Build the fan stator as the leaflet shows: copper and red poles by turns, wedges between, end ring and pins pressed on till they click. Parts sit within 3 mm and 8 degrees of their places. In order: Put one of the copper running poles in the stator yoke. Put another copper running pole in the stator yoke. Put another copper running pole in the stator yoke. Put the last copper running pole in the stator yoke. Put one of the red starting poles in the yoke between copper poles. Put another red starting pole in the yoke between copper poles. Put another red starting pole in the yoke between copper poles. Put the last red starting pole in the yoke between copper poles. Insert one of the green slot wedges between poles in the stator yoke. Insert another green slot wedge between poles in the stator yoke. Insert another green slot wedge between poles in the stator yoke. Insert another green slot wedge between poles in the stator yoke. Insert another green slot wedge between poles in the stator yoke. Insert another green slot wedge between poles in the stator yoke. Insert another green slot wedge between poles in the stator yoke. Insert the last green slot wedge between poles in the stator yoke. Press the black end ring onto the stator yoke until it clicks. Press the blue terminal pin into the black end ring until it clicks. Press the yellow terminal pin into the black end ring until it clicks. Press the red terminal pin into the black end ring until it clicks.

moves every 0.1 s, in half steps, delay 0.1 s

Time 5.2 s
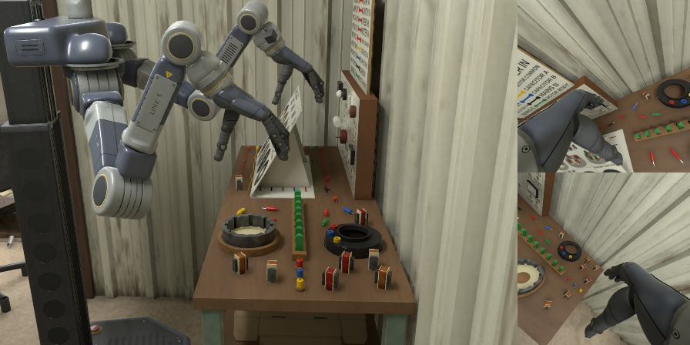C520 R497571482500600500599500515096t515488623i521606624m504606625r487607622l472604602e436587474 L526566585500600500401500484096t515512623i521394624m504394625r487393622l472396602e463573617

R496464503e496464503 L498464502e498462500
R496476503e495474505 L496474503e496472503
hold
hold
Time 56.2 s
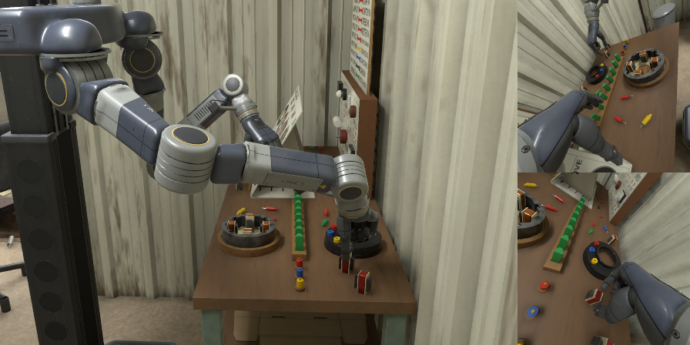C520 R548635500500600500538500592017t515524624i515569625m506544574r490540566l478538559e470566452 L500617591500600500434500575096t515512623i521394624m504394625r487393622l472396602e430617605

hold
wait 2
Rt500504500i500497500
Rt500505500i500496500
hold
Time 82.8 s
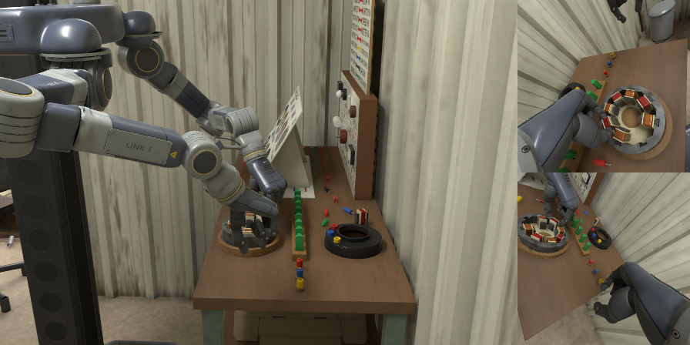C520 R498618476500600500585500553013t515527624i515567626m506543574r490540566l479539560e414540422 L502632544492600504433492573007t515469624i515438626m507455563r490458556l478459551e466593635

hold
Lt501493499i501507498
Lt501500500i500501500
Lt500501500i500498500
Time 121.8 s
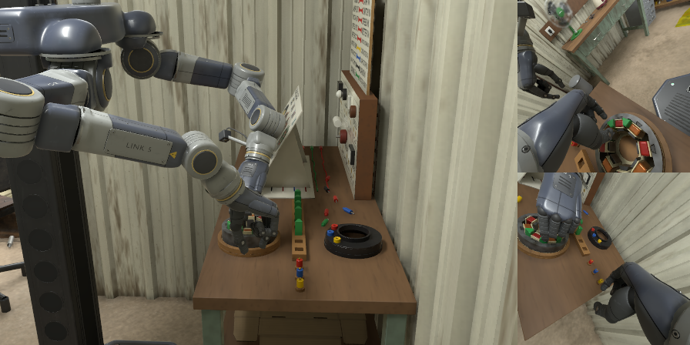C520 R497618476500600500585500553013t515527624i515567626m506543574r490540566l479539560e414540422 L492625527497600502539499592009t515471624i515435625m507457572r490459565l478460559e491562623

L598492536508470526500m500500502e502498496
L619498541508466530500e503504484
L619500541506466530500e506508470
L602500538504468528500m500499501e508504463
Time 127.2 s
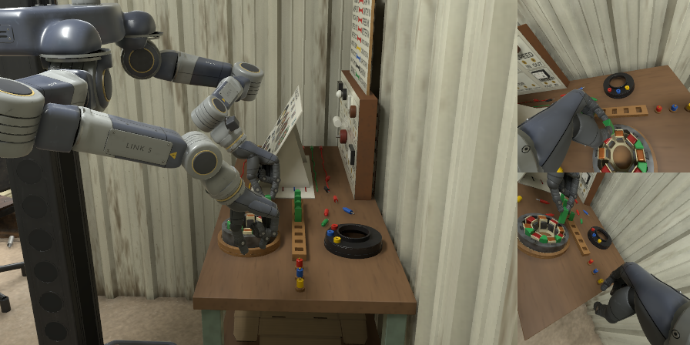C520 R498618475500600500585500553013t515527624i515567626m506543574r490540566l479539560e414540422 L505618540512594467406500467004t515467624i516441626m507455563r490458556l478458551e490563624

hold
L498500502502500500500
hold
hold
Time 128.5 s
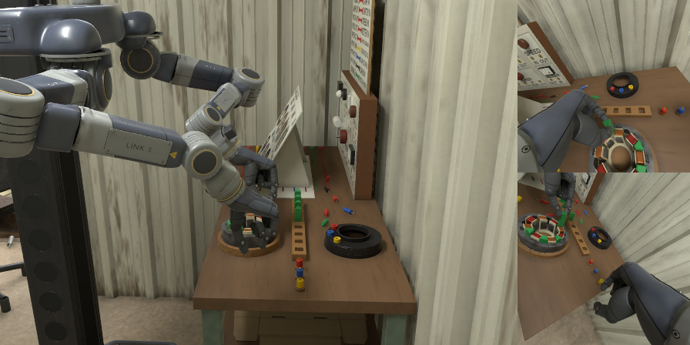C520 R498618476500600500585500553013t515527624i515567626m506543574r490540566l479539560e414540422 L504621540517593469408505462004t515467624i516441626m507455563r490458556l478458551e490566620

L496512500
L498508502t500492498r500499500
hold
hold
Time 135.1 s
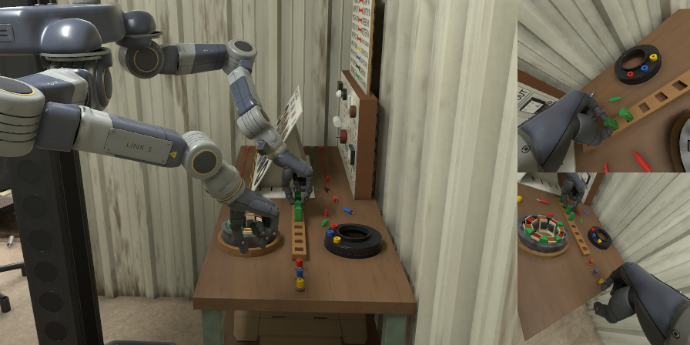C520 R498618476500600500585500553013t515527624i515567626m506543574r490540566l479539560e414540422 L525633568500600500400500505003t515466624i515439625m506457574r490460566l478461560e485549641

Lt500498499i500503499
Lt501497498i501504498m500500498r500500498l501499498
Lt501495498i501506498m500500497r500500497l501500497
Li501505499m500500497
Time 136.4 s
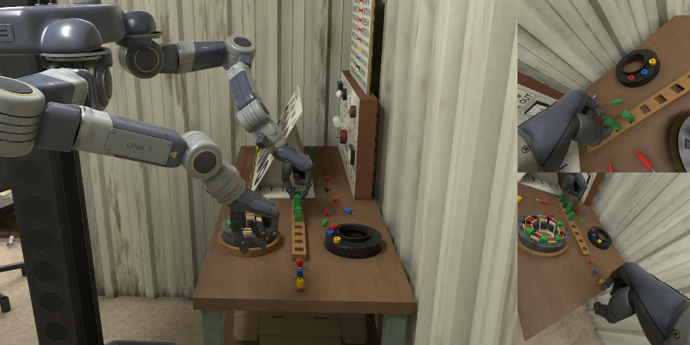C520 R498618476500600500585500553013t515527624i515567626m506543574r490540566l479539560e414540422 L524625568500600500401500513001t515465624i516441625m507457568r490459561l479460555e484543643

L467434484500570500500e472414532
L461460478500584500500t501494499i500506499m500500499r500499499l500500499e473422520
L465482480500574500500r500499498
L473494486498558502500i501506498m500499498
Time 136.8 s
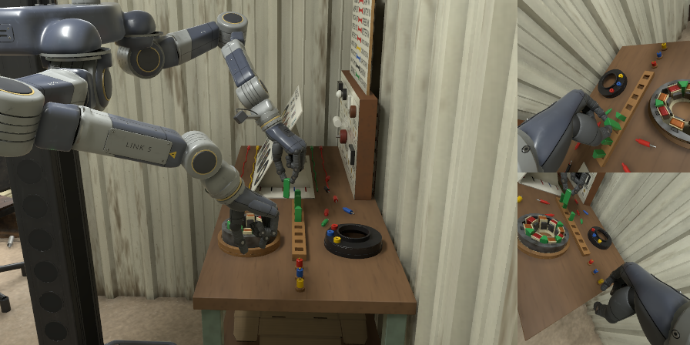C520 R497618476500600500585500553013t515527624i515567626m506543574r490540566l479539560e414540422 L518615564501600501419500558001t515465624i516441626m507456568r490459561l479460555e480529647

L477500489498550502500l500500499e497458486
L477498489500550500500t501494498e500480492
L477498487500548500500e499520510
L477500487498548500500e494568532
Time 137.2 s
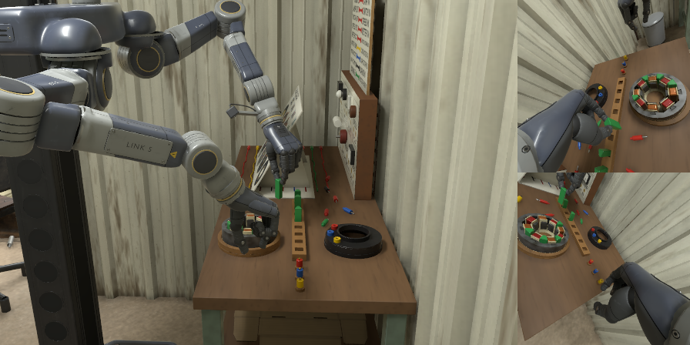C520 R498618476500600500585500553013t515527624i515567626m506543574r490540566l479539560e414540422 L513614561500600501450499587001t516465624i516441625m507455566r490458559l478460554e478522646

L475500487498550500500e490604541
L473500488500558500500e492620531
L465500482500574500500e502606504
L459500476500588500500
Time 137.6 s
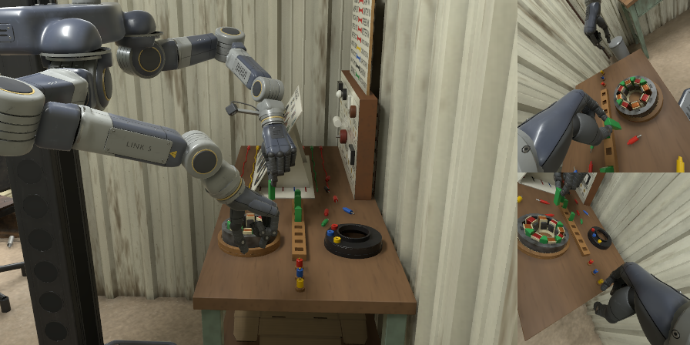C520 R498617476500600500585500553013t515527624i515567626m506543574r490540566l479539560e414540422 L507615557500600500493500600001t516465624i516441625m507455566r490458559l478460554e477545652

L456498473500594498500
L456500475500596500500e541532440
L456500475500596500500e546514427
L459500476500594500500e545506419
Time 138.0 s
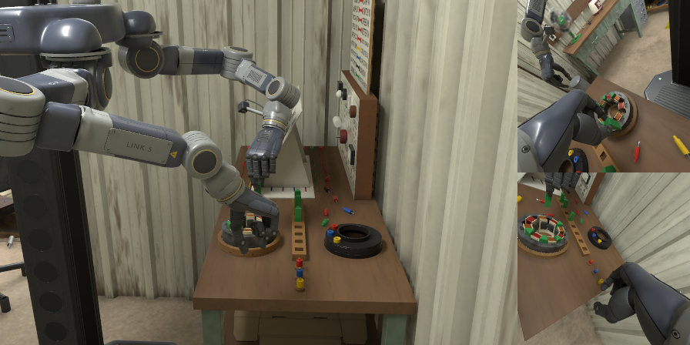C520 R498618476500600500585500553013t515527624i515567626m506543574r490540566l479539560e414540422 L499615552500600500552500585001t516465624i516441625m507455566r490458559l478460554e483552644

L459502476500590500500e541506413
L463506480500576500500e531504422
L475516487500550500500e519506445
L488520497502526500500
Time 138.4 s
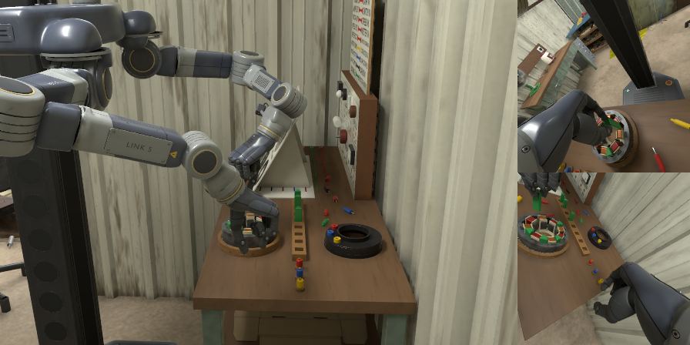C520 R498618475500600500585500553013t515527624i515567626m506543574r490540566l479539560e414540422 L491616547500600499592501540001t516464624i516441625m507455566r490458559l478460554e491554627

L496512502
hold
L498500502
hold
hold
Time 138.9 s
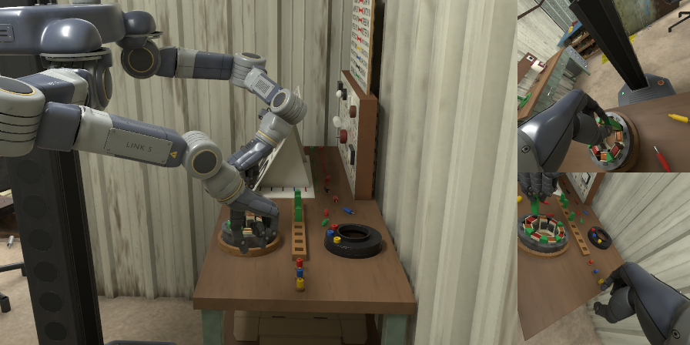C520 R497618476500600500585500553013t515527624i515567626m506543574r490540566l479539560e414540422 L490618547500600500594500533001t516464624i516441625m507455566r490458559l478460554e492555623

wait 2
L500502502496502502500
L500506502494502504500
L498510502496502504500
L498510500
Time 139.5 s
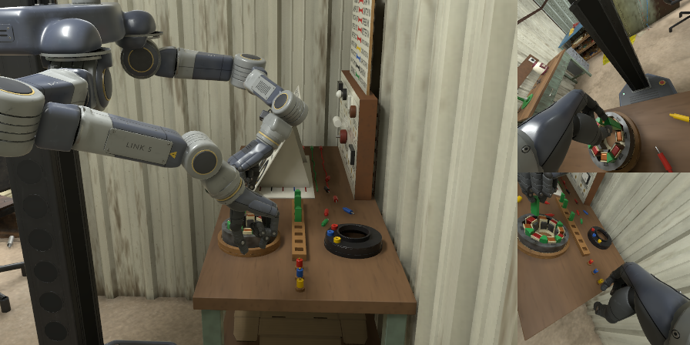C520 R498618476500600500585500553013t515527624i515567626m506543574r490540566l479539560e414540422 L490619547498600498595503532001t516464624i516441625m507455566r490458559l478460554e492557623

L500508498500500500500
L500508498
L498510498
L498512500
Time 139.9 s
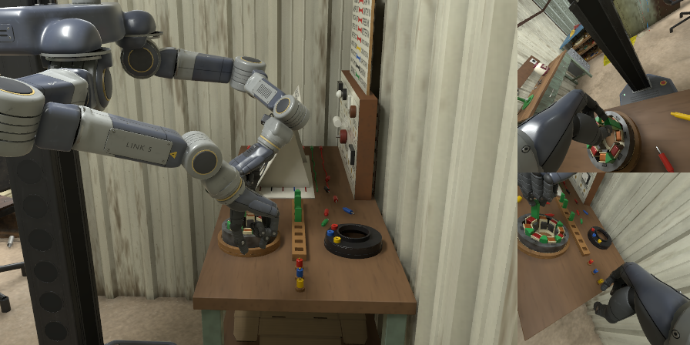C520 R498618476500600500585500553013t515527624i515567626m506543574r490540566l479539560e414540422 L490621546497600498595504532001t516464624i516441625m507455566r490458559l478460554e492558622

L498508502
hold
hold
L498512502
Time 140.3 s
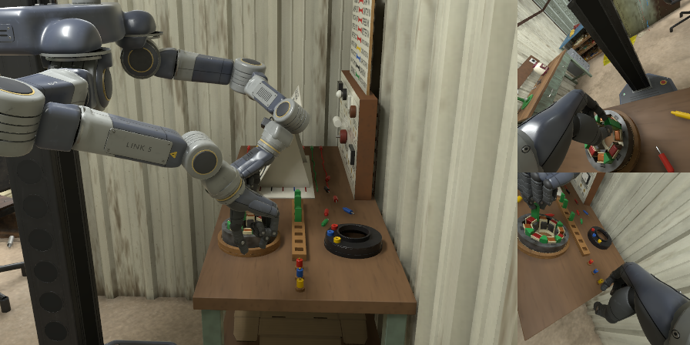C520 R498618476500600500585500553013t515527624i515567626m506543574r490540566l479539560e414540422 L490623546497600498595504532001t516464624i516441625m507455566r490458559l478460554e492559622

L498524502
L498526502e500508494
L498522502
L498516502
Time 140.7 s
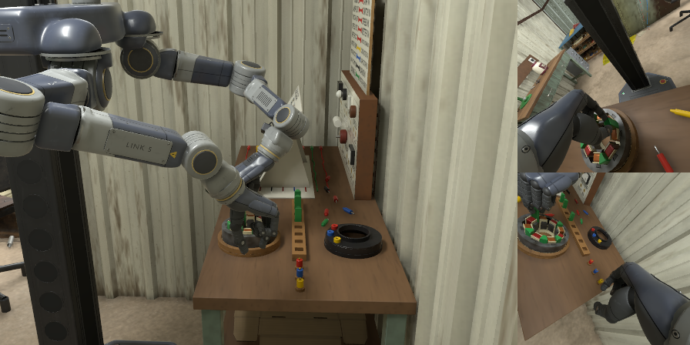C520 R498618476500600500585500553013t515527624i515567626m506543574r490540566l479539560e414540422 L490628546497600498595503532001t516464624i516441625m507455566r490458559l478460554e491561621

L498510502
Lt502494499r500500499
hold
hold
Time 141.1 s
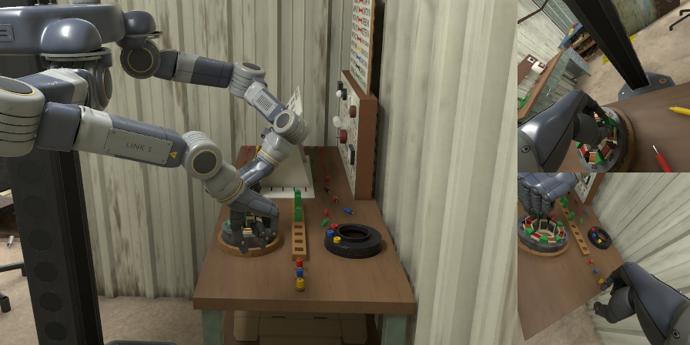C520 R498618476500600500585500553013t515527624i515567626m506543574r490540566l479539560e414540422 L490630546497600498595504532001t516465624i516441625m507455566r490458559l478460554e491562621

Lt500497499i500503499
Lt499500500i500501500r500500501
Lt499502500i500499500
Lt500503500i500497500
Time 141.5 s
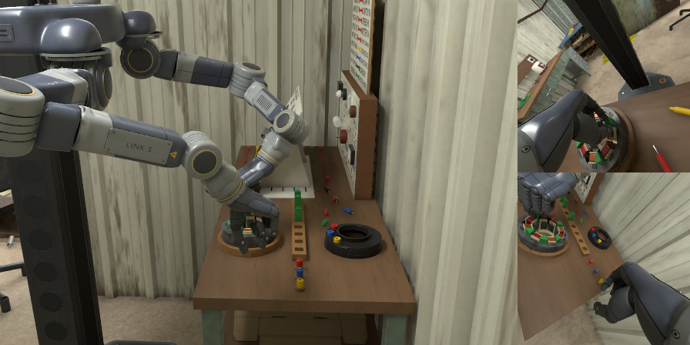C520 R498618476500600500585500553013t515527624i515567626m506543574r490540566l479539560e414540422 L490630546497600498595503532002t516465625i516441626m507455566r490458559l478460554e491562621

Lt500504500i500496500
Lt500505500i500496500m500500502r500500501l500500502
Lt499504500i499497500m500502504r500501503l501501503
Lm500501505r500501505l501502503
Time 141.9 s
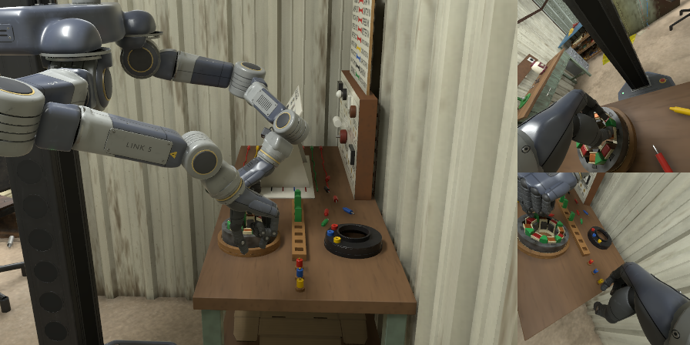C520 R498618476500600500585500553013t515527624i515567626m506543574r490540566l479539560e414540422 L490629546497600498595503532008t516470625i516437626m507456568r490458560l478460555e491562621

Lm500500505l501501503
Lm500500502l500500502
Lm500500502r500500502
Ll500500501
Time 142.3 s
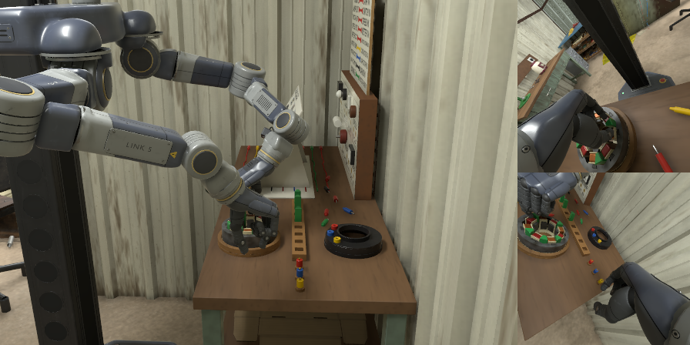C520 R498618476500600500585500553013t515527624i515567626m506543574r490540566l479539560e414540422 L490629546497600498595503532010t515471625i515435626m507457573r490459565l479461558e491562621

L498490504m499500502l500500501
L498476504
L511470513500504500500
L532476532500510500500
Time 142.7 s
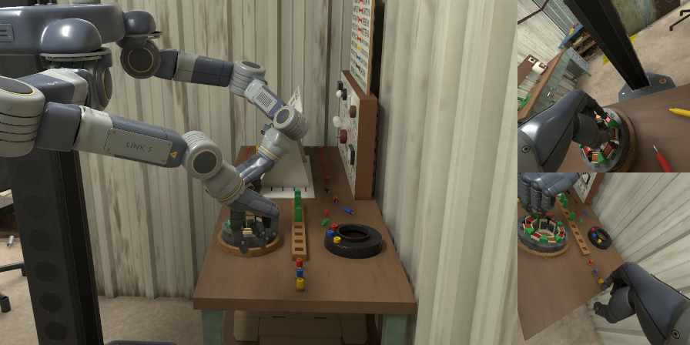C520 R497618476500600500585500553013t515527624i515567626m506543574r490540566l479539560e414540422 L491626547497600498595503531010t515471625i515435626m506457574r490459566l478461559e491560622

L555488553502518498500e504480502
L576496572502524498500e506478496
L589498581502528498500e507480488
L591500585502528498500e509484479
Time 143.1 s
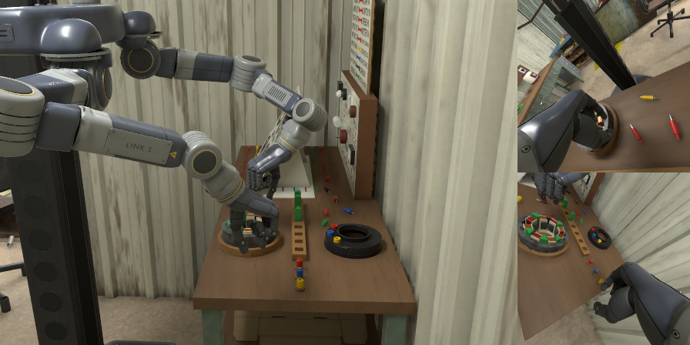C520 R498618476500600500585500553013t515527624i515567626m506543574r490540566l479539560e414540422 L505624559498600498598502518010t515471625i515435626m506457574r490459566l478461559e492557622

L587500581502528496500e509484475
L579498576502526496500
L559502557502520498500
L532508532502512498500
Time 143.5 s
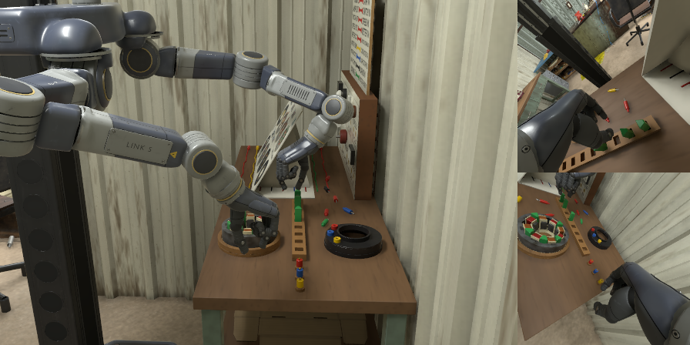C520 R498618476500600500585500553013t515527624i515567626m506543574r490540566l479539560e414540422 L523624575499600499600501499010t515471625i515435626m506457574r490459566l478461559e494553618

L513510513
hold
hold
hold
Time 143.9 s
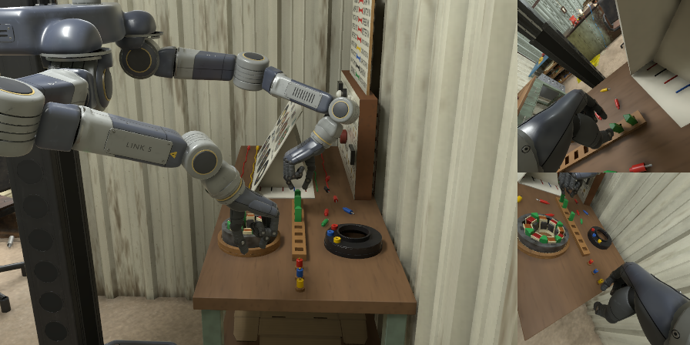C520 R497618476500600500585500553013t515527624i515567626m506543574r490540566l479539560e414540422 L526625578500600500600500495010t515471625i515435626m506457574r490459566l478461559e494554615

L498500502
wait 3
L498506502t500502500i500497500
L498516502
L498522502t500502500
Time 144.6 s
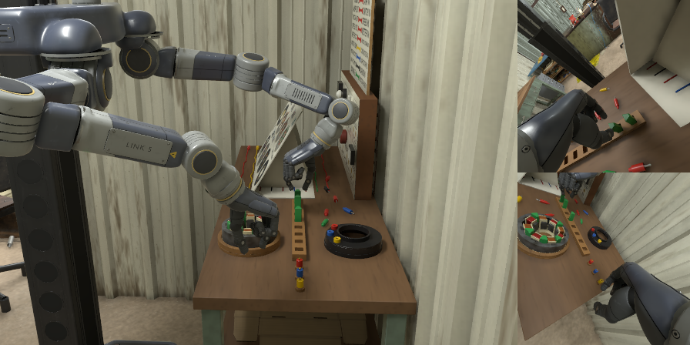C520 R497618476500600500585500553013t515527624i515567626m506543574r490540566l479539560e414540422 L526627578500600500600500495012t515472625i515434626m506457574r490459566l478461559e494554615

L498524502
L498522502
L498516502
L496508502
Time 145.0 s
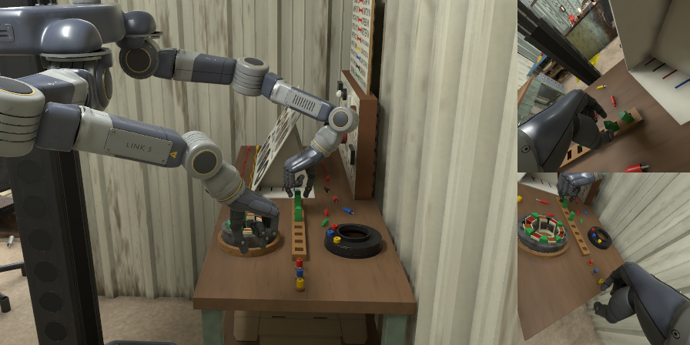C520 R498618476500600500585500553013t515527624i515567626m506543574r490540566l479539560e414540422 L526632578500600500600500495014t515474625i515433626m506457575r490459566l478461559e494557613

L496502502
hold
hold
Lt500494500i500505500
hold
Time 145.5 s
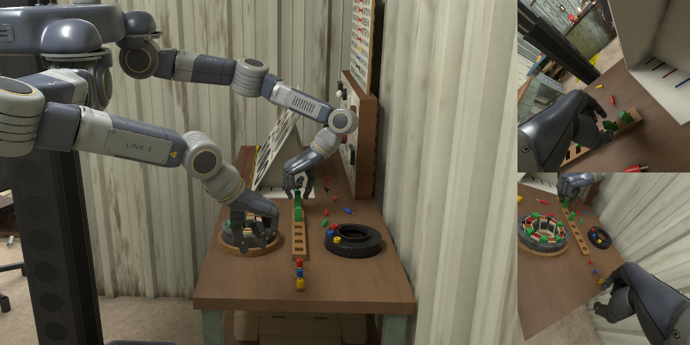C520 R498618476500600500585500553013t515527624i515567626m506543574r490540566l479539560e414540422 L526632578500600500600500495014t515473625i515433626m506457575r490459566l478461559e494558613

Lt500494500i500506500
Lt500495500i500506500
Lt500495500i501506500
Lt500495500i501506500
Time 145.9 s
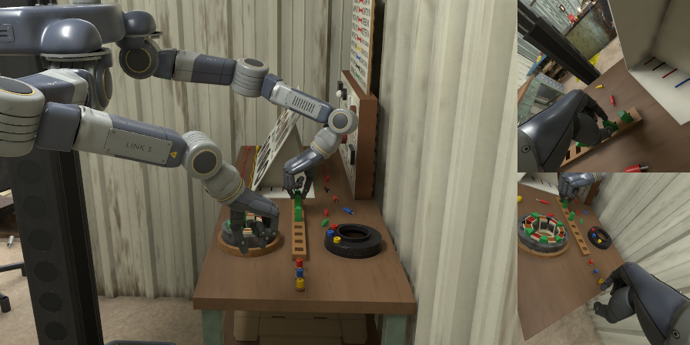C520 R498618476500600500585500553013t515527624i515567626m506543574r490540566l479539560e414540422 L526632578500600500600500495002t515466625i516440626m506457574r490459566l478461559e494558613

Lt500497499i501504499
Lt500494498i500506498m501500497r500500498l500499498
Lr500500497l501500497
Lt501491498i501508498m500500497l501500497
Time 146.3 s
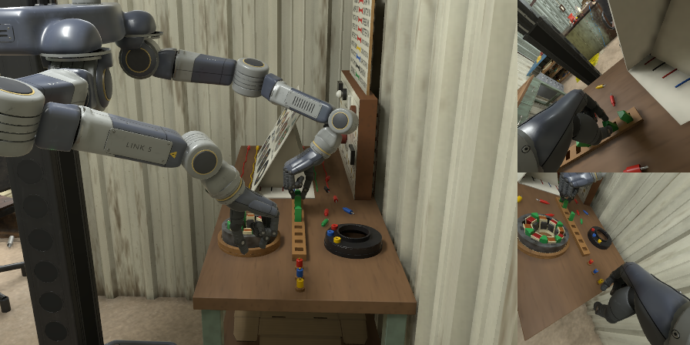C520 R498618476500600500585500553013t515527624i515567626m506543574r490540566l479539560e414540422 L526632578500600500600500495001t515466625i516442626m506457573r490459565l478461558e494558613

Lm500500497r500500497l501500498
Lm500500497r500500497l500499498
Lm500500497
Lm500500497r500499498
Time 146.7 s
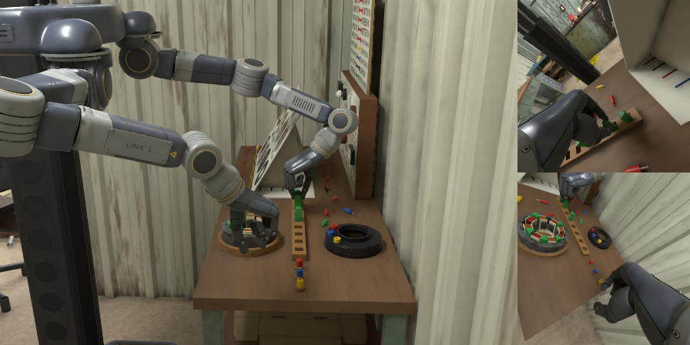C520 R497618476500600500585500553013t515527624i515567626m506543574r490540566l479539560e414540422 L526632578500600500600500495001t515465625i516442626m506456569r490460561l479460555e494558613

L498490502l500499499
L498476502
L498452500500498500500e503470510
L496428498500494500500e503458518
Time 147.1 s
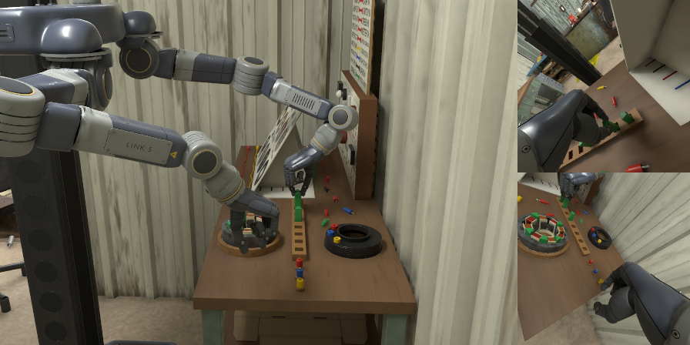C520 R498618476500600500585500553013t515527624i515567626m506543574r490540566l479539560e414540422 L526627578500600500600500496001t515465625i516442626m506456567r490459560l479459554e494555615

L487418491500474500500e498462534
L479426481500448500500e491474551
L472448474500428500500e482490565
L468476470500416500500e474508574
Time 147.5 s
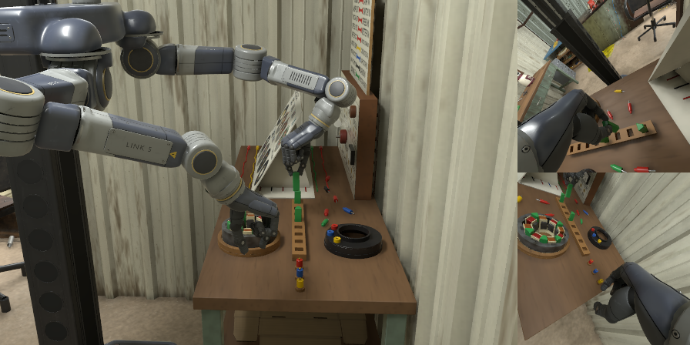C520 R497618476500600500585500553013t515527624i515567626m506543574r490540566l479539560e414540422 L523612574501600501596499530001t515465625i516442626m506456567r490459560l479459554e492549626

L468494466498410500500e465516580
L468500466498408500500e461514578
L466500466498408500500e456504577
L466500464496408500500e454496571
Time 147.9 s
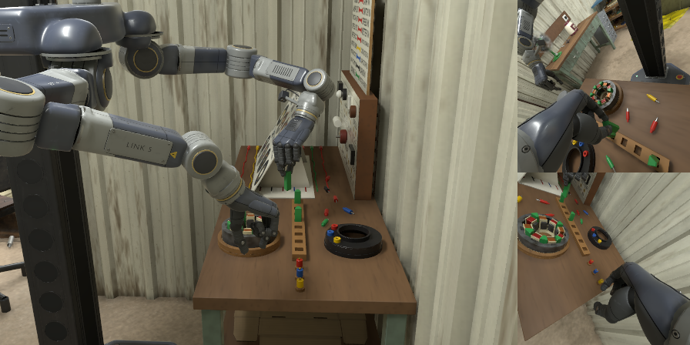C520 R498618476500600500585500553013t515527624i515567626m506543574r490540566l479539560e414540422 L516611566500600501556499583001t515465625i516442626m506456567r490459560l479459554e484550643

L466500464498408500500e457482561
L468500464498408498500e470458540
L472500468498420498500e485432519
L477498475498440498500e496426502
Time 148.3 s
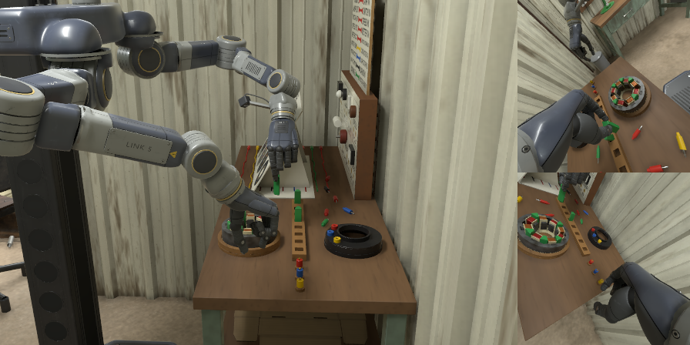C520 R497617476500600500585500553013t515527624i515567626m506543574r490540566l479539560e414540422 L510611559500600501493499600000t515465625i516442626m506456567r490459560l479459554e478540652

L483502483498454500500e505432486
L485500485498458500500e510422469
L483500485500458500500e514422459
L481500485500462500500e512454465
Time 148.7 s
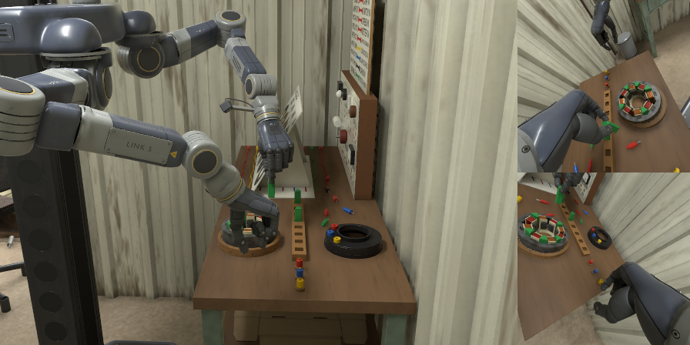C520 R498618476500600500585500553013t515527624i515567626m506543574r490540566l479539560e414540422 L507612556500600501465499594000t515465625i516442626m506456567r490459560l479459554e479528648

L483498485498462500500e509504487
L485500487498462500500e510548503
L487498487500462500500e512572507
L485502485500456498500e518582495
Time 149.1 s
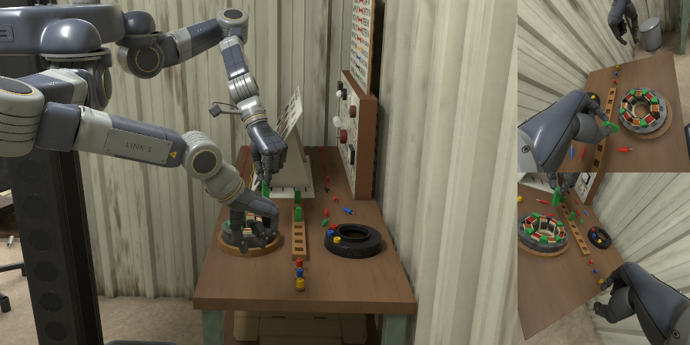C520 R497617476500600500585500553013t515527624i515567626m506543574r490540566l479539560e414540422 L503612552500600500440500580000t515465625i516442626m506456567r490459560l479459554e481527645

L481514477500442498500
L478522473500436498500
L483528481500452500500
L489526491500474500500
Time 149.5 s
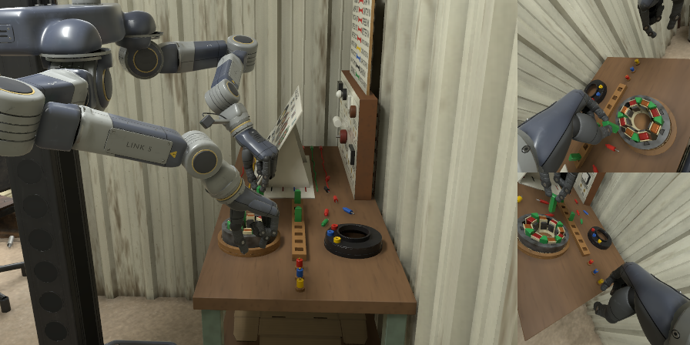C520 R498618476500600500585500553013t515527624i515567626m506543574r490540566l479539560e414540422 L500615547500600500413500550000t515465625i516442626m506456567r490459560l479459554e487545639

L494516498
Lt502492498r499500499
hold
hold
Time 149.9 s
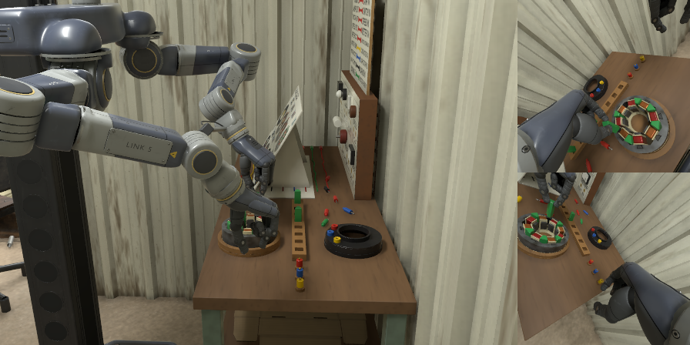C520 R497618476500600500585500553013t515527624i515567626m506543574r490540566l479539560e414540422 L499618546500600500410500543000t516465625i516442626m506456567r490459559l478459554e489550634

hold
hold
hold
L498504502500498496500
L496508502498496494500
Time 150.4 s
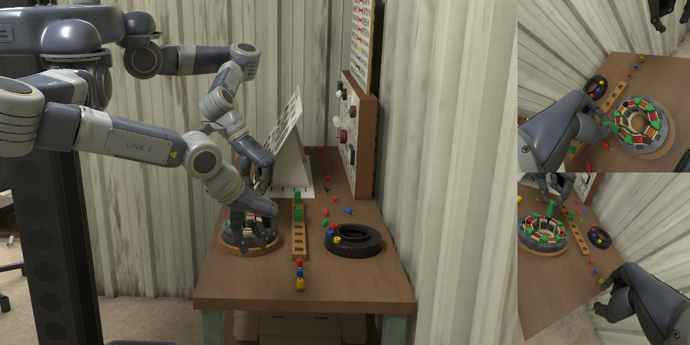C520 R498618476500600500585500553013t515527624i515567626m506543574r490540566l479539560e414540422 L499618546501600500410501543000t516465625i516442626m506456567r490459559l478459554e489550634

L496508500498498496500e500508500
L498508502e502498496
L496508498
L496508496
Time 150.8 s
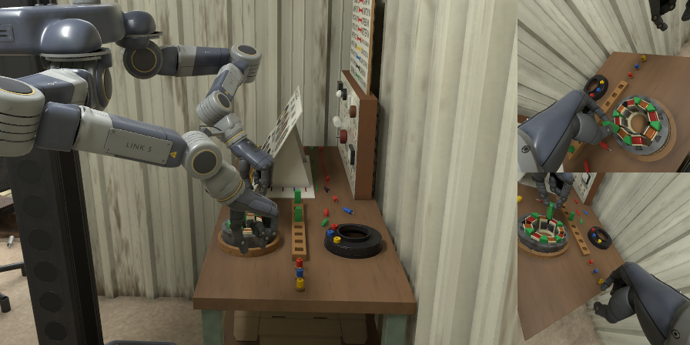C520 R497618476500600500585500553013t515527624i515567626m506543574r490540566l479539560e414540422 L499620546503600499409503542000t516465625i516442626m506456567r490459559l478459554e489551634

L496512498
L498514502
L498508502
hold
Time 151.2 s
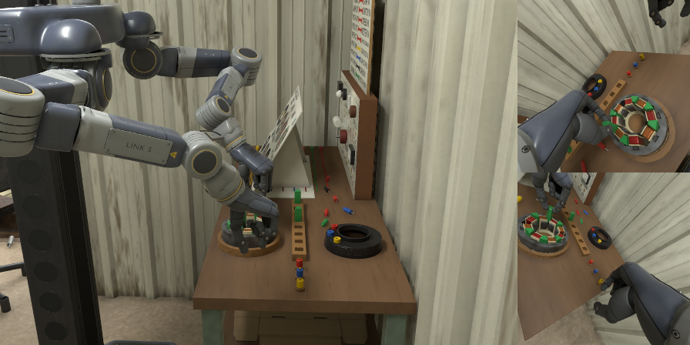C520 R498618476500600500585500553013t515527624i515567626m506543574r490540566l479539560e414540422 L498623546503600499409503542000t516465625i516442626m506456567r490459559l478459554e489553633

hold
L498510502
L498522502
L498526502
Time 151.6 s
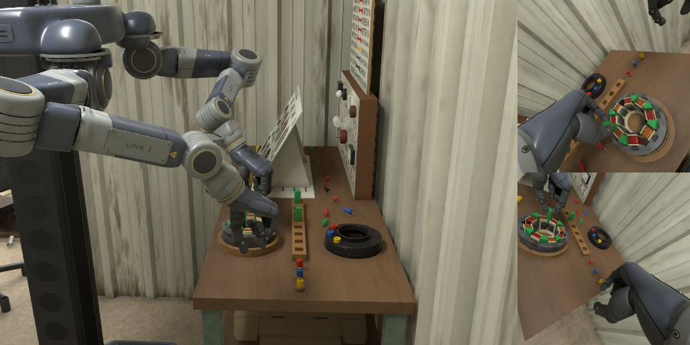C520 R497618476500600500585500553013t515527624i515567626m506543574r490540566l479539560e414540422 L498624546503600499409503542000t516465625i516442626m506456567r490459559l478459554e489554633

L498524504
L500516504
L500508502
L498504502
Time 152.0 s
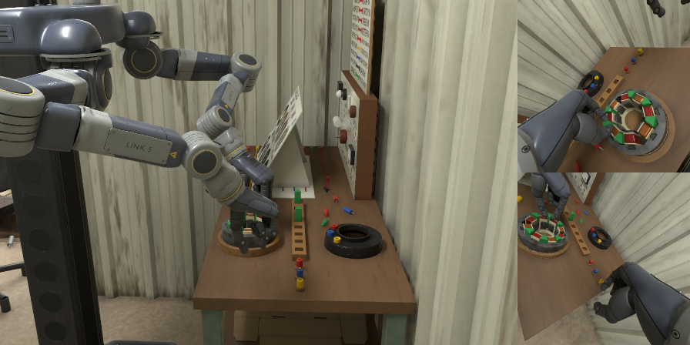C520 R498618476500600500585500553013t515527624i515567626m506543574r490540566l479539560e414540422 L499629546503600499409503542000t516465625i516442626m506456567r490459559l478459554e488557633

hold
hold
hold
Lt500496499i500504499
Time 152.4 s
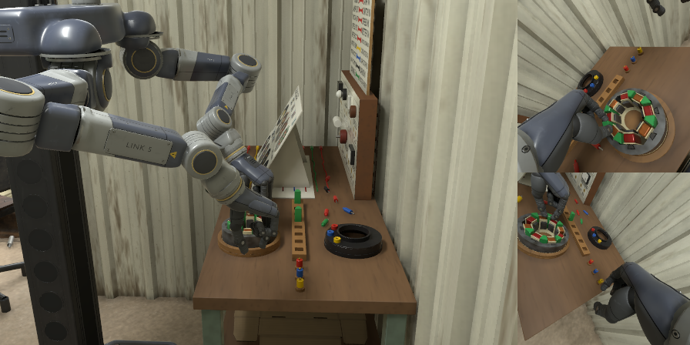C520 R498618476500600500585500553013t515527624i515567626m506543574r490540566l479539560e414540422 L498629546503600499409503542000t516465625i516442626m506456567r490459559l478459554e488558633

Lt499500500i500501500
Lt500502500i500499500
Lt500503500i500497500
Lt501504500i500496500
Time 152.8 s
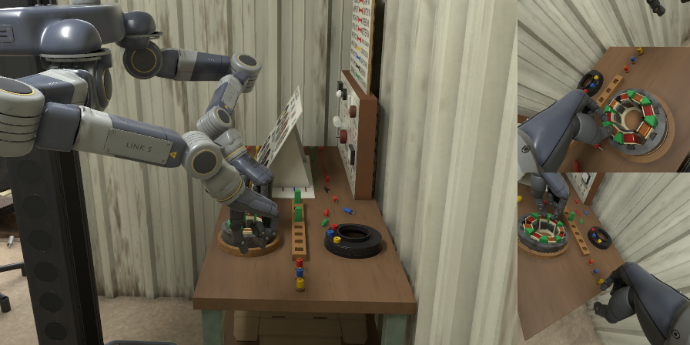C520 R498618476500600500585500553013t515527624i515567626m506543574r490540566l479539560e414540422 L498629546503600499409503542003t516467625i516441626m506456567r490459559l478459554e488558633

Lt500507499i499492499m500500502r500500502l500501501
Lt499505499i499495499m500499503r500500503l500502503
Lm500499504r500500503
Lt499500500m500499503r500500503l501501503
